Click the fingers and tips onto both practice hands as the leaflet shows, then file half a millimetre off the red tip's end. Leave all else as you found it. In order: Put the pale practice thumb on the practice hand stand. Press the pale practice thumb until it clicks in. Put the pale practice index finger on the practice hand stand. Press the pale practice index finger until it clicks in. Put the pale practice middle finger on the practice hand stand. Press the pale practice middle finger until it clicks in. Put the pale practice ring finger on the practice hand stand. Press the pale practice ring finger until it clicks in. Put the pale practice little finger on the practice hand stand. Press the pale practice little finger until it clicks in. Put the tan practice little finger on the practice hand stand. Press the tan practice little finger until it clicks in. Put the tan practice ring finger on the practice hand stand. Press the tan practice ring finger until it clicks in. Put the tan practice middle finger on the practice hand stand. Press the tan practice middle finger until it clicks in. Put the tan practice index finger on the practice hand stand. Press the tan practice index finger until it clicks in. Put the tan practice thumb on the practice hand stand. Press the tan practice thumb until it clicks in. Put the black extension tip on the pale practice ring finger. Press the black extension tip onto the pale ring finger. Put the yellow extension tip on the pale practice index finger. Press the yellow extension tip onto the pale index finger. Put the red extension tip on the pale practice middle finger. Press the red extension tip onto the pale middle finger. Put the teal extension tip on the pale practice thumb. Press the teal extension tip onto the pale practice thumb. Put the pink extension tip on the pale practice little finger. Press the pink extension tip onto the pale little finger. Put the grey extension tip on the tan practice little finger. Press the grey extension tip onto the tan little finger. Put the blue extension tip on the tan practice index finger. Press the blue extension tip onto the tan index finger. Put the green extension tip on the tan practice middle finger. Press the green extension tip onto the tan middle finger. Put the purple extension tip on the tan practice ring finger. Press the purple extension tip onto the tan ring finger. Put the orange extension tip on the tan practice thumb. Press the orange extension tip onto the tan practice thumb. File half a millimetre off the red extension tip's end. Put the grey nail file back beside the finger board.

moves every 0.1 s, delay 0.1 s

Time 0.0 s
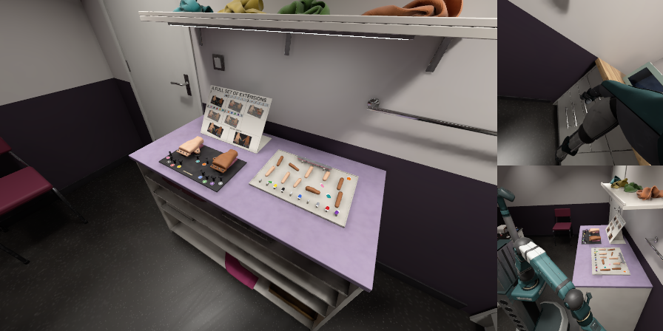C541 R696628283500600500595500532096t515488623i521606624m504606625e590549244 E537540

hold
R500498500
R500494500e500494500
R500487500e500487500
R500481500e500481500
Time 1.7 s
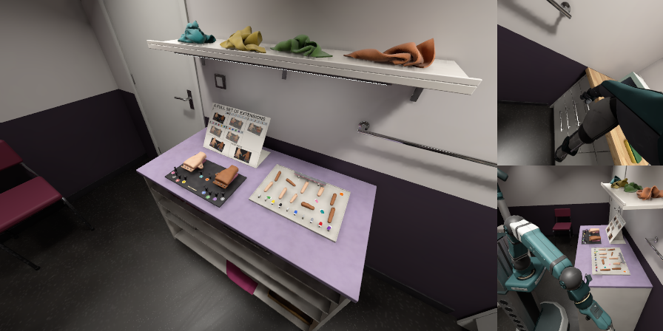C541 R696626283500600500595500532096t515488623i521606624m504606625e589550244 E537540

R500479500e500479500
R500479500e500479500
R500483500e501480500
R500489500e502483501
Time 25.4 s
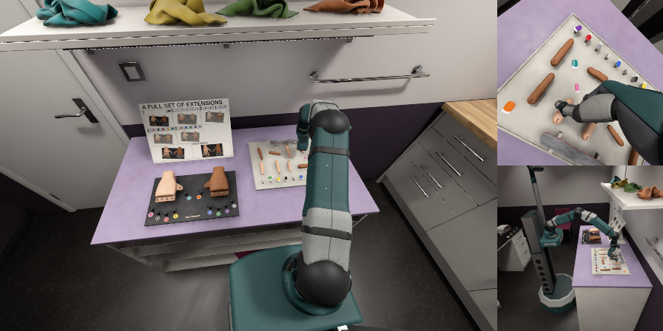C552 R565686432501580560499560420000t558542617i521547621m505541564e548584346 E491552

hold
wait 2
R501504500
R501510501
R501515501
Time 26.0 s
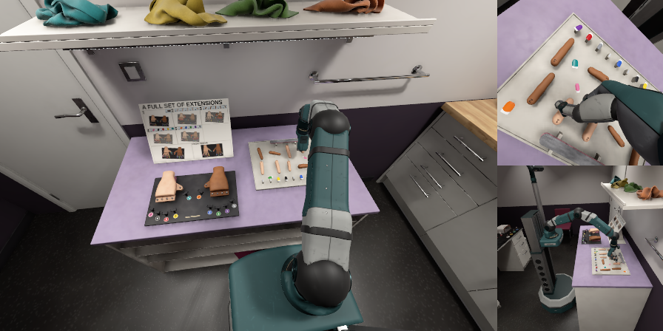C552 R565688432500580560499560420000t558542617i521547621m505541564e548585347 E491552

R500518501
R500514500
R500508500
R500503500
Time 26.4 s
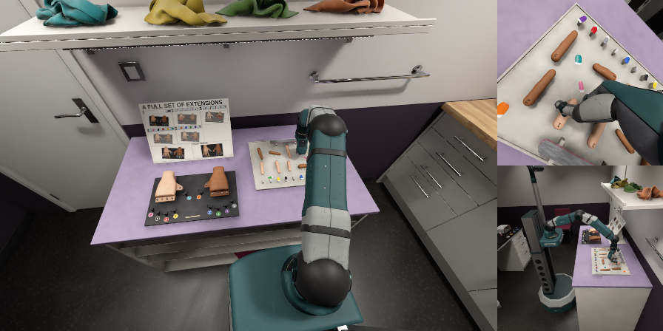C552 R565694432500580560499560420000t558542617i521547621m505541564e548589348 E491552

hold
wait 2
Rt494499502
hold
Rt494499502
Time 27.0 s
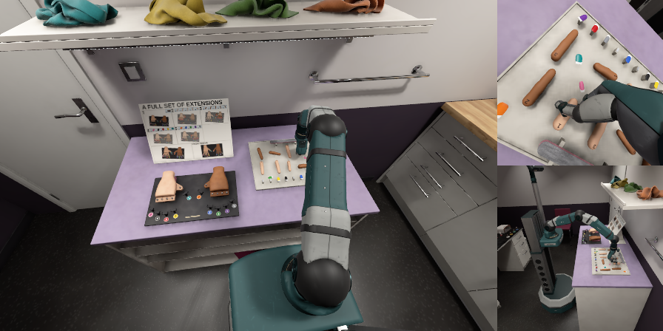C552 R565694432500580560499560420000t557541617i521547621m505541564e548590349 E491552

Rt494500502
Rt494500502i500501500
hold
Rt495502501
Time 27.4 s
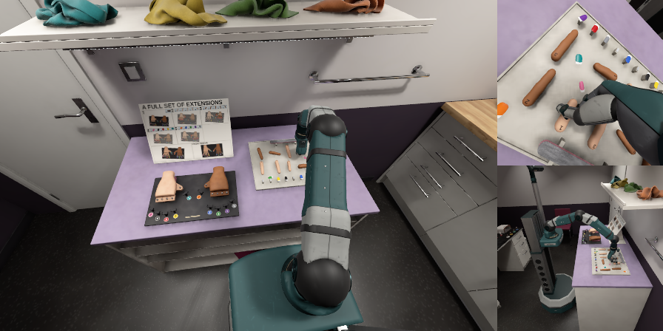C552 R565694432500580560499560420000t552540619i521547621m505541564e548590349 E491552

Rt495505500
Rt495506500
hold
hold
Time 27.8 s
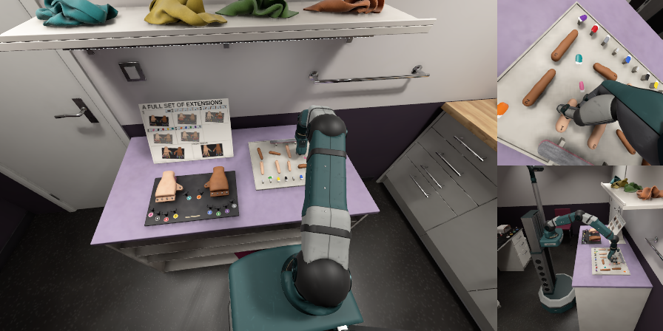C552 R565694432500580560499560420000t551540619i521548621m505541564e548590349 E491552

R500498500
R500494500
R500488500
R499482498500499500500
